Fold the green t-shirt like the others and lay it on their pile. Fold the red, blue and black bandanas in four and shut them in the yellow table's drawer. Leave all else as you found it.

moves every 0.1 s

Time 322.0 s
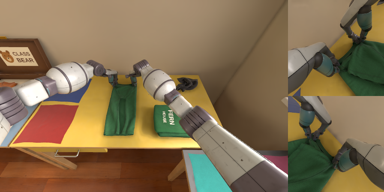C548 R482668428500600500462500593000t521548654i529563655m506563655e557615310 L441668428500600500463500407000t521455653i531437655m506436654e383583305 E500548

R501482489 L499482490
R501481487501500501500 L500481486501500499500
R501482485 L500481485
R500484483501500500500 L500483483501500499500
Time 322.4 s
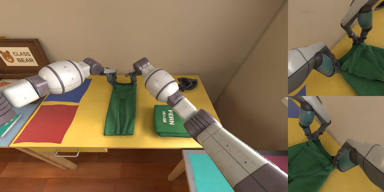C548 R482660423499600502462498592000t521548654i529563655m506563655e562617308 L441661423500600502463502407000t521455653i531437655m506436654e377580302 E500548

R501485482 L500484482
R500485480500500500500 L500485479
R501485478500500501500 L501485478500500500500e482491487
R501486476 L500486476501500499500e481491485
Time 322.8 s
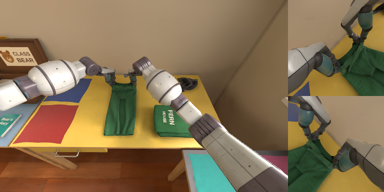C548 R483654415498600504462496592000t521548654i529563655m506563655e567621305 L442654415501600503463503407000t521455653i531437655m506436654e369577296 E500548

R501487475501500500500 L501487474e481492484
R500488473 L500488473
R501490472500500500500 L500490472500500500500
R500490471e514508490 L500490471
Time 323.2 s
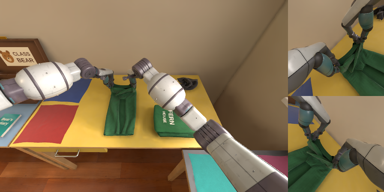C548 R483649404498600505462495592000t521548654i529563655m506563655e572625300 L442649404501600505463505407000t521455653i531437655m506436654e362575289 E500548

R501491470500500500500e515507489 L501491469
R501493469500500500500 L501492469500500499500
R501494468500500501500 L501493468501500499500
R501495468500500500500 L501496467
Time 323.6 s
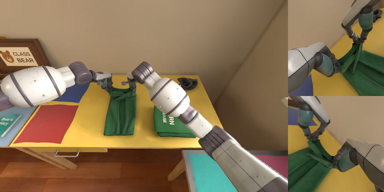C548 R483646391497600506462493592000t521548654i529563655m506563655e578629295 L442646391502600506463506407000t521455653i531437655m506436654e355573281 E500548

R501496468501500500500 L500496467
R500497468 L500497468500501500500e486494481
R501500467 L501499467e486494481
R501500468500500500500 L501500467501500499500e487496480
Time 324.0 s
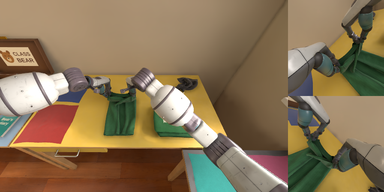C548 R483645378497600507462492592000t521548654i529563655m506563655e582633288 L443645378502600507463507407000t521455653i531437655m506436654e349572273 E500548

R501502467 L501502467
R501502468501500500500 L500502468
R501504469 L500504469500500500500
R500506470e510508484 L501506469
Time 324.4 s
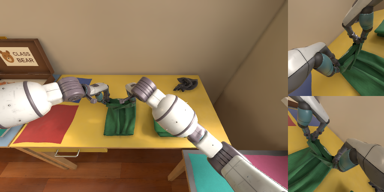C548 R484646365497600509462491592000t521548654i529563655m506563655e586638281 L443646365503600508463509407000t521454653i531437655m506436654e344571265 E500548

R500507470500500500500e510508484 L501507470501500500500
R501508471500500501500 L500508472
R501510472 L500510473
R500510474501500500500 L501510474500500499500
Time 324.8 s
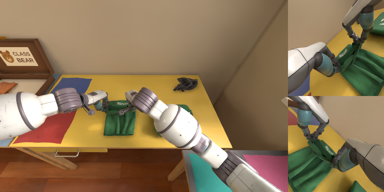C548 R484649353496599509462490592000t521548654i529563655m506563655e589641274 L443649354503600509463510407000t521454653i531437655m506436654e341571258 E500548

R500512476501500500500 L501512475501500499500
R501513477 L500513477
R501513479 L500513478
R500514480501500500500 L500514480e497500491
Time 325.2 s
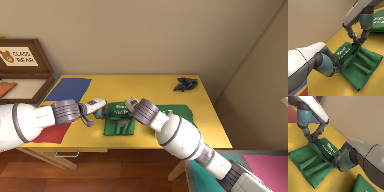C548 R484654344496599511463489592000t521548654i529563655m506563655e592644266 L444654344504599511463511408000t521454653i531437655m506436654e339572252 E500548

R500515483 L501515482501501499500e497500491
R500516484 L500516485
R501516486 L500516486501500500500
R501517488501500501500e508503486 L500516488
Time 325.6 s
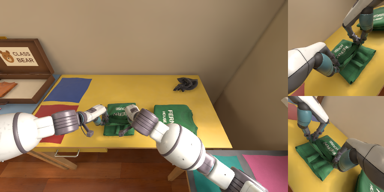C548 R484660338496599512463488592000t521548654i529563655m506563655e594647259 L444661338505599512463513408000t521454653i531437655m506436654e338573248 E500548

R501517491 L500517490501500500500
R500513493 L500513494
R500507497 L500507497
hold
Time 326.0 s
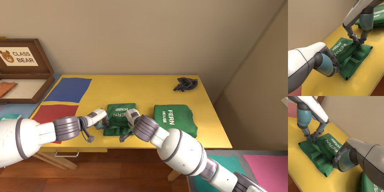C548 R484665336495599513463486592000t521548654i529563655m506563655e596648256 L444665336505599513463514408000t521454653i531437655m506436654e339575247 E500548

hold
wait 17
R500499499 L499500499
R500498498501500500500t504529488i500483492m500492495 L499499497t504471488i498519491m501507495
R501497497t502508495i501501498m500505498 L499497496t502490496i499498499m500494499
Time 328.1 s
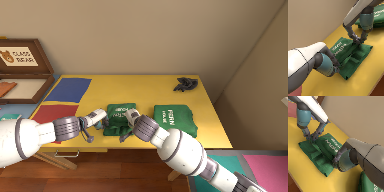C548 R484664336495599513463486592000t521548654i529563655m506563655e596648255 L443665335505599513463513408000t520454653i529436655m506436654e338575246 E500548

R501497496t501489499i500516501m500517499 L500497496t502509500i501485500m500486500
R501497496t500483500i499519500m501515499 L500497497t503515501i503481500m500485500
R501498497t500480501i499519499m500517500 L500498497t501518501i502481499m500484500
R501498497t500491501i500509499m500508501 L499497497t500509500i501492499m500491500
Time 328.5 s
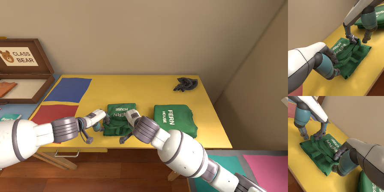C548 R485663334495599513463486592027t521534653i529582654m506581654e597648254 L443664334505599513463514408028t522466653i530417655m506419654e338574245 E500548

R501497497i500502500 L499497497t500502500i500499500m500497501
R500497497 L499497497
R500497497t500501500m500499500 L500498497m500501500
R500498497 L500498497
